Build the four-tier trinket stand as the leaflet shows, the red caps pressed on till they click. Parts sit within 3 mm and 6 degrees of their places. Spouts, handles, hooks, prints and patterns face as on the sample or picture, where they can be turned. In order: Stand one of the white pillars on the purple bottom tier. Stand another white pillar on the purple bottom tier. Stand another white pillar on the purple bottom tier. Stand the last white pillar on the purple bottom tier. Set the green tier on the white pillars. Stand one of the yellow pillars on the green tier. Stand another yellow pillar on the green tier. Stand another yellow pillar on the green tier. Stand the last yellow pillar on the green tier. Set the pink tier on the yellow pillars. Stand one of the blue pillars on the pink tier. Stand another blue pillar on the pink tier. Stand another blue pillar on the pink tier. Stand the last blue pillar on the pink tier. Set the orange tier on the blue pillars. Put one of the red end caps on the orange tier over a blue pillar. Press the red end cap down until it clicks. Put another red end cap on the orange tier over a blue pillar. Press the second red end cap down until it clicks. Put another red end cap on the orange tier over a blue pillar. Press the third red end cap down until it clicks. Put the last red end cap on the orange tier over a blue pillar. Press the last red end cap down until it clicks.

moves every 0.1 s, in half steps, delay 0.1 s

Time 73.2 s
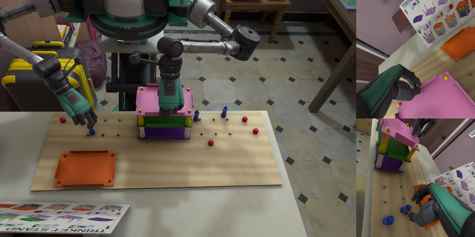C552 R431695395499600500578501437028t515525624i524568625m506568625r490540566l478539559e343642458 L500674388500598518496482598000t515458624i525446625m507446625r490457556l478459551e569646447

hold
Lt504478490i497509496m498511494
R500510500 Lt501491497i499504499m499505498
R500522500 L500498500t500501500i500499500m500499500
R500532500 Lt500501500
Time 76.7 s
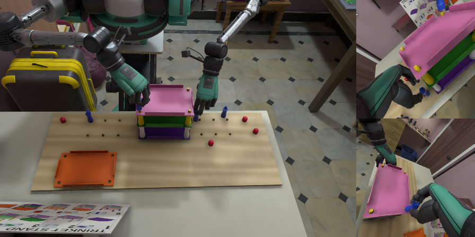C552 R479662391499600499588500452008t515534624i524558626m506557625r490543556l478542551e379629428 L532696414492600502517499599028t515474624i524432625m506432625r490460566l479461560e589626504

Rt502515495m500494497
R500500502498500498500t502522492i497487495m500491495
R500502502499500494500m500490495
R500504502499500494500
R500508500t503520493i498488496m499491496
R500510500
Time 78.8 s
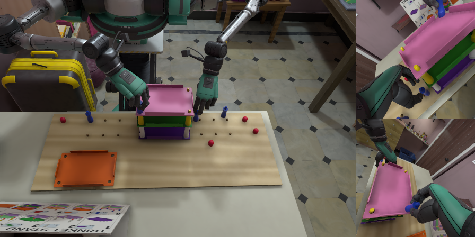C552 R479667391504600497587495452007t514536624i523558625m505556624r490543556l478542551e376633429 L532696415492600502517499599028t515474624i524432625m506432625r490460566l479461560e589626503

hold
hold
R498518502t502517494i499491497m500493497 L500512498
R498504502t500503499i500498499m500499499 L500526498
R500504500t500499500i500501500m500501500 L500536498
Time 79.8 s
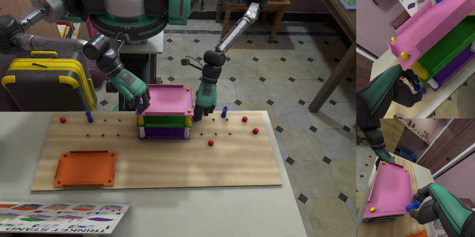C552 R479668391503600498587497452013t514532624i523562626m505559624r490543556l478542551e376633429 L532706414492600502517499599020t515470624i524435625m506436625r490460566l479461560e589629500

Ri500506500m501508501r500498507l501498506 Lt500497500i500504500m500505500
R500496502i500502500m501503501 Lt500497500i500505500m500505500
R500476500r500500504 Lt500496500i500505500m500505500
R500456500r500500502l500500502 L500498502t500501500i500505500m500501500
R496442501500502500500r500500502l500500502 L500484502t500495499i500501500m500502499
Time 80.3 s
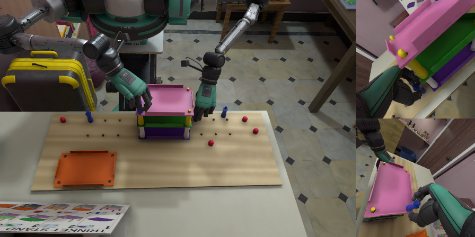C552 R479666391503600499588497452028t515526624i523569625m506569625r490541563l478539557e377632429 L532707414492600502517499599012t515468625i524441626m506442626r490460566l479461560e589629500

R487442506500504500500 L500466498500502500500t501488496i499503498m500505497r500500497l500500498
R463462513500506500500 L503444492500510500500t502483494i499505497m499507496
R437494523502506502500r500499501 L509428485500516500500t501488496i499505498m499505497r500500497l501500497e497494516
R416520527502506502500e423510543 L516420470500522500500t501488497i499507498m499506498r500500497
R405536531500506502500e414516555 L521418455500524500500i498508498m500506498r500500497l501500498
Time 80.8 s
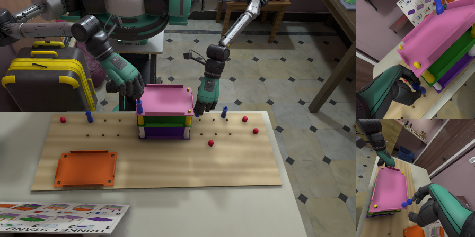C552 R471656394502600498586497448028t515526624i523569625m506569625r490541565l478539559e371628432 L533696413492600503523499597008t515465624i524440625m506444625r490460563l479461557e589627503

R402544533502506502500e417520564 L520420445500524500500i498509497r500500497l500500498
R404548533502506502500e419524573 L513420443502526500500t501487496m500506497r500500497l500500498
R406548533502508502500e422522581 L493418448500526500500t501485495i498510497m500507497l500500498
R406554533502508502500e431520587 L474420454500524500500t501484494r500499497l500499498
R413564531502506502500 L458422466500524500500l500499498
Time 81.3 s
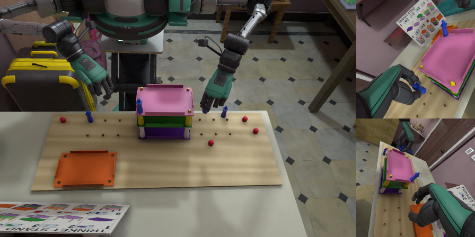C552 R446667403501600498582498443028t515526624i523569625m506569625r490540566l478539559e349634450 L536674399493600504545499589008t515466624i524441625m506444625r491460559l479460554e590633492

R424574527502506502500 L446430476500522500500i498510496l500499498
R441586520502506502500 L444454485500518500500
R459590515502506500500 L451480489500514500500r499499499l500499499
R478576508502504500500 L469508494500512500500
R493554503502504502500 L486524497500508502500
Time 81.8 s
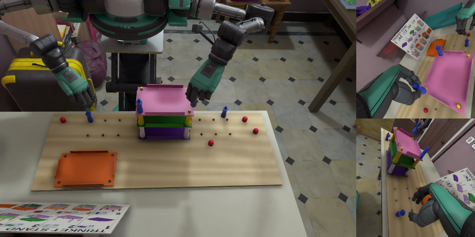C552 R427688409500600499579500438028t515526624i523569625m506569625r490540566l478539559e337639470 L523660393494600506561499579008t515465624i524441625m506444625r490459557l479459552e586639474

R500528500 L496520499r500498499
R502508500
hold
hold
L500500500498500500500t502481494i497512496m500508496
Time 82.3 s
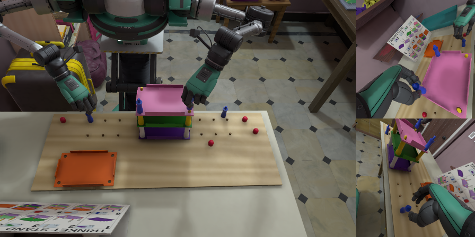C552 R426695410499600500577501437028t515526624i523569625m506569625r490540566l478539559e337641470 L521663392494600506564500577008t515465624i524441625m506444625r490457556l478458551e586640473

L502502500492500501500t503475490i497515494m499511494
L504504501486500501500t503474489m499512494
L504506501487500502500
L502508500i496516493
L500510500i495517493m500508496
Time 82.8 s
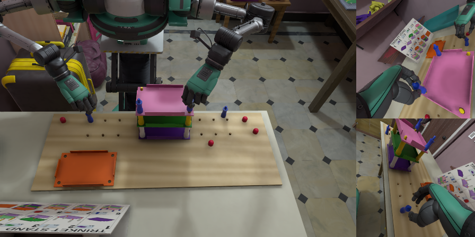C552 R426695410499600500577501437028t515526624i523569625m506569625r490540566l478539559e337641470 L522664392493600498564506577005t515463623i525440626m505447624r490457556l478458551e587639477

L500512500i495518493
L502510500
L502510502
L502514500t500477490i498520492m501505497
L500516500
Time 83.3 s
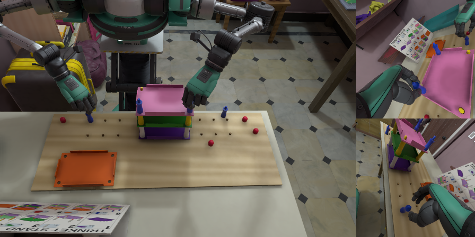C552 R426695410499600500577501437028t515526624i523569625m506569625r490540566l478539559e337641470 L522666392493600497564507577004t517463623i523438626m505449623r490457556l478458551e587639478

L500518500
L502520500
L502522502
L500524502t499478490i494520491m499504498
L500526502
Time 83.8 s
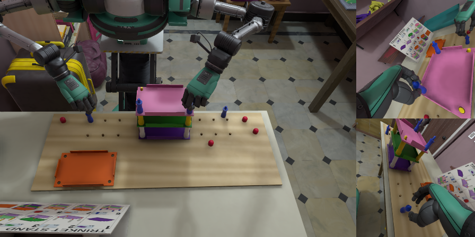C552 R426695410499600500577501437028t515526624i523569625m506569625r490540566l478539559e337641470 L522668392492600497564507577004t517462623i526439626m506449623r490457556l478458551e588639479

L500530502t502477490i496516494m499508496
L500532500
L500534500
L500530500
hold
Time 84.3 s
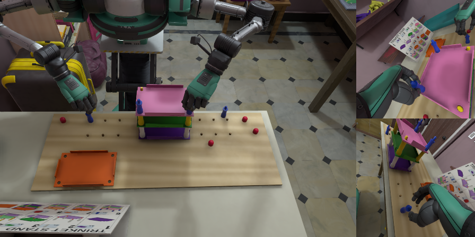C552 R426695410499600500577501437028t515526624i523569625m506569625r490540566l478539559e337641470 L522670392492600496563508577000t515461622i524437626m505453621r490457556l478458551e588639480

L498524500
hold
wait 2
R501514496 L500524502502502502500t502481493i497516495m500501500
R501528496 L500522502499502504500t502487495i498512496
R500536498 L500512502t501496499i499504499m500501500
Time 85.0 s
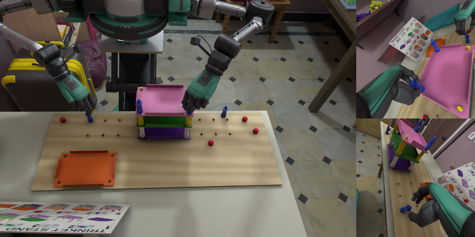C552 R426696410499600500577501437028t515526624i523569625m506569625r490540566l478539559e337641470 L522670392491599496563509577000t515461622i525437626m505454620r490457556l478458551e588639481

R498538498t500502500i500499500m500497500 L500500500t500501500i499500500m500500499
R498536498t500504500i500497500m500495500 L498498500t500502500i499499500m500499500
R500528500m500495500 L498500500500500500500t500502500i500499500m500497500
R502514502t500503500i500496500m500495500 Lt500502500i500498500m500496501
R500504500t500503500i500496500m500495500 Lt500506500i500495499m500489502r500501501l500501501
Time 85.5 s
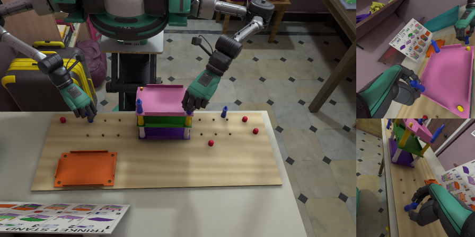C552 R426705409499600500577501437022t515529624i523566625m506564625r490540566l478539559e338644470 L522670392490599496564510576004t515463623i525435626m505453620r490457556l478458551e588639482

Rt500503500m500495500 Lt500512501i499492499m500478504r500501502l500501504
Rt500503500i500496500m500495500 Lm501477504r500502506l500501503
Rt500503500i500496500m500495500 Lt500507501m502478503r500501504l501501506
R500496502t500503500m500495499 L500494502t500503501m502486502r500502504l501501504
R500482500t500499500i500496500m500500499 L500476500i500503500m501499501r500502503l501501504
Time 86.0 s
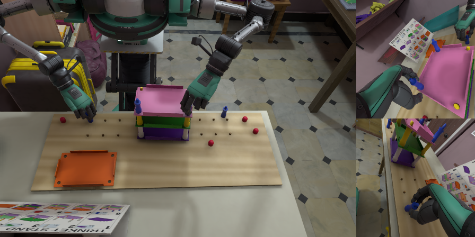C552 R426706409499600500577501437012t515532624i523561625m506558626r490540566l478539559e338644470 L522670392490599496564510576033t515475623i524426626m506428624r490459561l478460555e588639482

R502464500500498500500t500506498i500499499m500497498 L500458500m500506501r500501503l500500502
R510442502500494500500t501513496i499496498m500495497r500500497l501500498 L500446502500496500500t500501500
R522426504500490500500t501516495i499496498m500493497e503478486 L505442505502494498500t500499500m500502500r500499503l500500501
R544422506500488500500t501511497m500495498r500500497l501501497e513480464 L520454514502492498500t500501500m500501499
R564428506500486500500t500509497m500494498r500500497e525486444 L538476525502490498500t500496500i499503500m500503499r500499501
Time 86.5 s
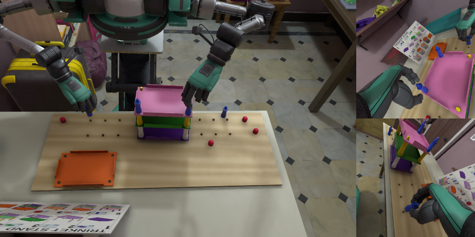C552 R428694410499600500580501440009t516534624i523560625m506556625r490540564l479539558e338641469 L522659393491599496562509578033t515476624i524429626m507429626r490460565l478461559e588638479

R578434508500486500500l501500498e535488431 L558508539503488496500t500499500i500503500m500503500
R583434511500486500500r500500497l500500498 L570532550503488496500t500496500m500502500
R585438514500486500500 L577546557503486496500t501491498i500505499m500504499r500500498l500500498e500452612
R583438511500486498500r500501497l500500498 L579548555503486494500t500501500i500500499m500501500r500500501l501500500
R582438509500486498500 L576552553503486494500i500499500r500500501
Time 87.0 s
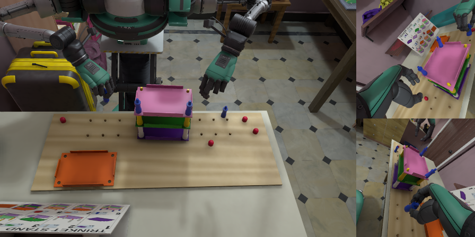C552 R449676412498600499587501451009t516534624i523560625m507556625r490540560l479540554e348637451 L538662404494600497553506585025t515472624i524433625m507432625r490459565l479461559e589628500

R582438509500486500500r500501498l500501498 L572560550503486496500t499505501l500500501
R582440509500488500500 L567570547505486497500
R579444511500488500500r500501498l500501498 L559578542505486497500
R570464509500490498500e564472463 L545586531503486496500
R555488508500492498500 L531588520503486496500
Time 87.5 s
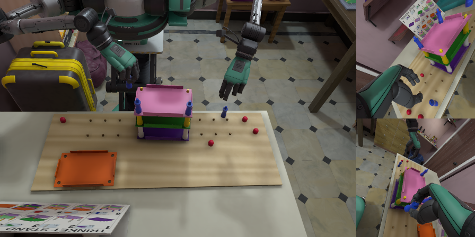C552 R470660415498600500592501462009t516534624i523560625m507556625r490541557l478541552e367630434 L557679417497600500541502591028t515474624i524432625m507432625r490460566l479461560e584620520

R532512504500494498500t501512496i499495498m499494497r499502499 L514574511503490496500
R514524501498494500500 L504552503502494498500
R502520500 L500526500
Rt500509498i499495499m500495498 L500508500
L500500502
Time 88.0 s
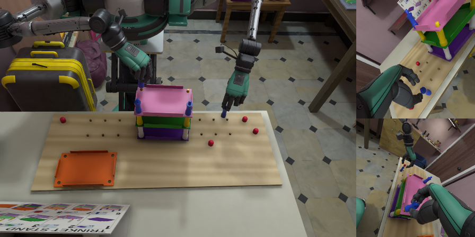C552 R479662416499600499595501467009t516534623i523560625m506556625r490543556l478541551e373629430 L561696419498600501534499594028t515475624i524432625m507432625r490460566l479461560e584618519

hold
R500500500500500498500t500512496i499494498m500494497
R498502500501500496500t501517494i499492497m499492496
R498506502501500494500
R498508502501500494500t501518494i499490497m499490496
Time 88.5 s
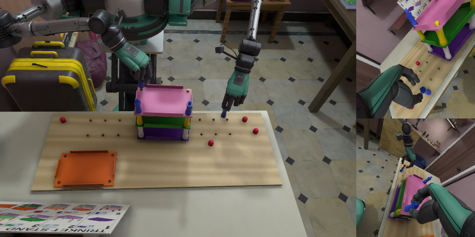C552 R479662416500600499595500467009t516534624i523560625m506556625r490543556l478541551e373630431 L561696420499600501534499594028t515475624i524432625m507432625r490460566l479461560e584618519

R498508502m500492497
R500510500
R500510500
R500510500
R500512502t501519493i497488496m500492496
